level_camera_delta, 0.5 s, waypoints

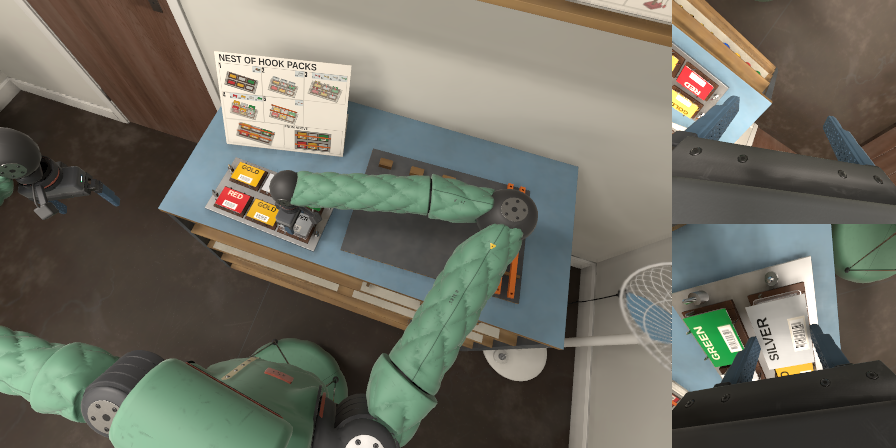R -107 929 387, 0 100 0, -38 0 -93, 65. L -570 709 332, 0 100 0, -98 0 -17, 110. Base. Camera 1000, 2 93 37, 100 -2 0

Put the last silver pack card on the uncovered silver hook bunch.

R500512500500499500497 L500500500500500500500 B500500500
